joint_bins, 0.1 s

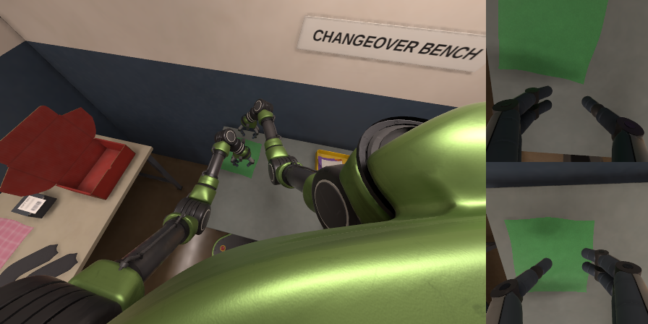R joints 13 26 68 36 -81 108, 649 -287 146, -2 -2 -100, -54 -84 3, 44, tips 0 -31 146, 12 30 147, -12 30 147. L joints -37 27 67 41 -89 96, 477 -178 146, -1 -2 -100, -54 -84 3, 44, tips 0 31 145, 12 -30 147, -12 -30 146. Torso joints 812. Base. Head -22 62. Camera 95 -26 948, 43 -17 -88, -37 -93 0

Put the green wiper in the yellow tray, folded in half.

126 133 119 128 135 131 88 128 128 128 128 128 128 128 128 128 132 133 119 127 125 120 89 128 128 128 128 128 128 128 128 128 128 128 128 128 128 128
